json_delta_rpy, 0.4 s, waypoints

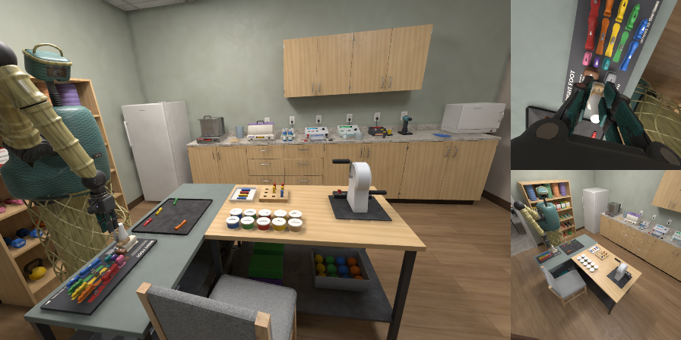R 501 -334 187, 1 0 -100, -100 4 -1, 22. Base. Camera 1313 -1060 712, -16 93 -33, 99 15 -6

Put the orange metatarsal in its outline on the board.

{"arm": {"position": {"x": 70.6, "y": 129.4, "z": 10.3}, "rotation": {"roll": 0.1, "pitch": 0.1, "yaw": -4.5}, "grip": 0.28}, "base": {"forward": -0.1, "left": 0.0, "turn_left": 0.0}}
